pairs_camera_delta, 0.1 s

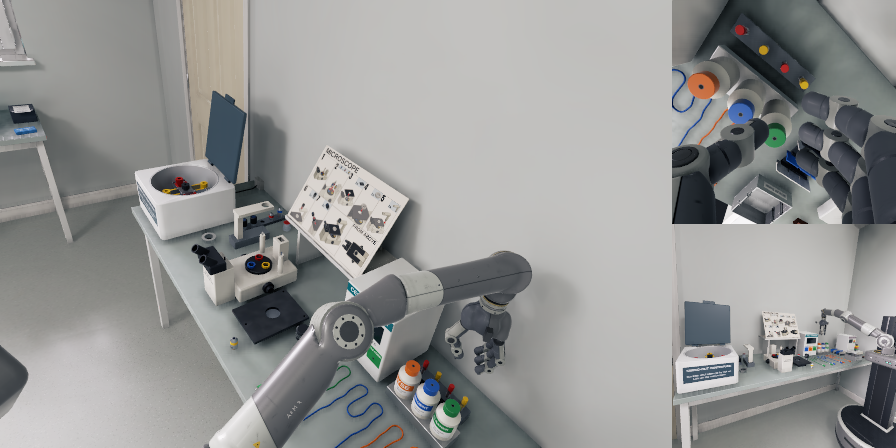R 341 333 1025, -10 83 55, 96 23 -16, 27, tips 0 -26 175, 30 24 178, 0 24 178, -30 24 178. Base. Camera 1844, 12 -82 -56

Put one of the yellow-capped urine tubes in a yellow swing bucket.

position x=+24 y=+47 z=+28 rotation rx=-0.3 ry=+5.5 rz=+3.6 grip=-1 thumb thumb_x=+0 thumb_y=+0 thumb_z=+0 index index_x=+0 index_y=+0 index_z=+0 middle middle_x=+0 middle_y=+1 middle_z=+0 ring ring_x=+0 ring_y=+1 ring_z=+0 | base forward=+0 left=+0 turn_left=+0.0
